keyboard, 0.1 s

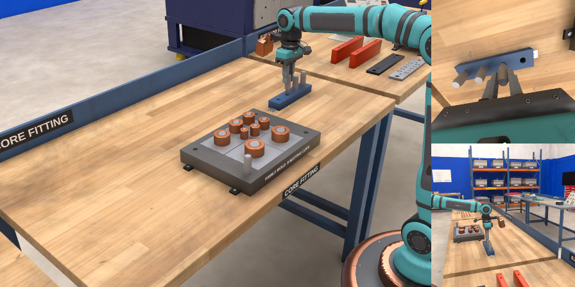R 252 665 1564, 0 100 0, -67 0 -74, 21. Camera 1619, -1 51 86, 100 2 0

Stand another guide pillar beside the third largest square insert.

> a6 r20 s7 x21
